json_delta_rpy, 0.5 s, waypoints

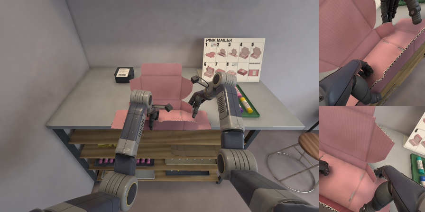R 652 -167 914, -25 34 -91, 96 -1 -27, 96, tips 16 -12 123, 21 107 124, 4 106 125, -13 107 122, -28 104 102. L 603 30 872, -13 3 -99, -96 25 14, 60, tips 15 -6 124, 21 -82 125, 4 -80 125, -12 -76 122, -28 -78 109. Base. Head 0 42. Camera 116 -1 1427, 74 0 -67, 0 -100 0

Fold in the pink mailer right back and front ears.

{"right": {"position": {"x": -33.4, "y": 13.9, "z": -12.1}, "rotation": {"roll": -0.1, "pitch": -10.3, "yaw": 0.4}, "thumb": {"thumb_x": 0.1, "thumb_y": -0.1, "thumb_z": 0.0}, "index": {"index_x": 0.8, "index_y": -1.1, "index_z": 0.2}, "middle": {"middle_x": 0.0, "middle_y": 0.2, "middle_z": 0.0}, "ring": {"ring_x": 0.0, "ring_y": 0.5, "ring_z": -0.2}}, "left": {"position": {"x": -3.6, "y": 0.9, "z": -10.0}, "rotation": {"roll": 0.8, "pitch": 1.9, "yaw": -0.1}, "grip": 0.60, "thumb": {"thumb_x": 0.0, "thumb_y": -1.8, "thumb_z": 0.2}, "index": {"index_x": 0.3, "index_y": 1.5, "index_z": 0.7}, "middle": {"middle_x": 0.0, "middle_y": -0.2, "middle_z": 0.0}, "ring": {"ring_x": 0.0, "ring_y": 0.2, "ring_z": 0.0}, "little": {"little_x": 0.1, "little_y": 0.2, "little_z": 0.0}}, "head": {"pan": 0.1, "tilt": 0.1}}
